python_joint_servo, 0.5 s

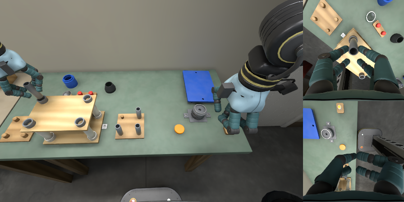R joints 125 67 -99 139 -64 95 72, 300 -198 242, 0 0 -100, -100 0 0, 0, tips 1 1 132, 19 13 105, -19 13 106, -19 -13 106. L joints 102 75 -89 102 -85 102 -18, 445 384 216, 0 0 -100, 71 -71 0, 19, tips 19 17 131, 19 -18 131, -19 -16 131, -19 17 131. Torso joints 704. Base. Camera 127 -2 555, 60 -2 -80, -4 -100 0
right.servo_j([2.177, 1.172, -1.729, 2.431, -1.113, 1.658, 1.262])
right.gripper.move(0.000)
right.move_thumb(0.001, 0.001, 0.132)
right.move_index(0.019, 0.013, 0.105)
right.move_middle(-0.019, 0.013, 0.106)
right.move_ring(-0.019, -0.013, 0.106)
left.servo_j([1.775, 1.316, -1.545, 1.781, -1.477, 1.773, -0.310])
left.gripper.move(0.019)
left.move_thumb(0.019, 0.017, 0.131)
left.move_index(0.019, -0.018, 0.131)
left.move_middle(-0.019, -0.016, 0.131)
left.move_ring(-0.019, 0.017, 0.131)
torso.move(0.704)
base.move(0.000, 0.000, 0.000)

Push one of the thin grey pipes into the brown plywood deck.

right.move_thumb(0.000, 0.001, 0.132)
right.move_ring(-0.019, -0.013, 0.105)
left.servo_j([1.748, 1.331, -1.558, 1.803, -1.490, 1.735, -0.305])
left.gripper.move(0.016)
left.move_thumb(0.019, 0.016, 0.131)
left.move_index(0.019, -0.016, 0.131)
left.move_ring(-0.019, 0.016, 0.131)
